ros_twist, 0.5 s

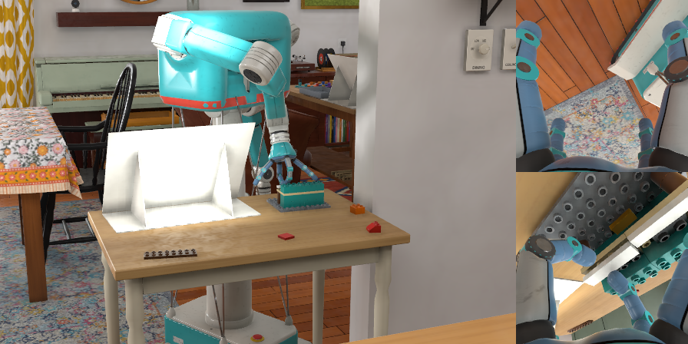R 312 -73 802, 35 -21 -91, 78 -47 41, 20, tips 0 -17 111, 96 0 109, 0 17 111, -96 0 108. L -131 349 475, 7 -3 -100, 97 -22 8, 126, tips 0 73 123, 73 0 123, 0 -73 123, -73 0 123. Base. Camera 1623 -1724 1339, -64 74 -23, 76 65 0

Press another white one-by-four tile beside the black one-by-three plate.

right_twist: {linear: {x: 0.020, y: -0.012, z: -0.010}, angular: {x: 0.00, y: 0.00, z: 0.00}}
right_gripper: {position: 0.021}
right_thumb: {thumb_x: 0.000, thumb_y: 0.000, thumb_z: 0.000}
right_index: {index_x: 0.000, index_y: 0.000, index_z: 0.000}
right_middle: {middle_x: 0.000, middle_y: 0.000, middle_z: 0.000}
right_ring: {ring_x: 0.000, ring_y: 0.000, ring_z: 0.003}
left_twist: {linear: {x: 0.000, y: 0.000, z: 0.000}, angular: {x: 0.00, y: 0.00, z: 0.00}}
left_gripper: {position: 0.126}
left_thumb: {thumb_x: 0.000, thumb_y: 0.000, thumb_z: 0.000}
left_index: {index_x: 0.000, index_y: 0.000, index_z: 0.000}
left_middle: {middle_x: 0.000, middle_y: 0.000, middle_z: 0.000}
left_ring: {ring_x: 0.000, ring_y: 0.000, ring_z: 0.000}
cmd_vel: {linear: {x: 0.000, y: 0.000}, angular: {z: 0.000}}
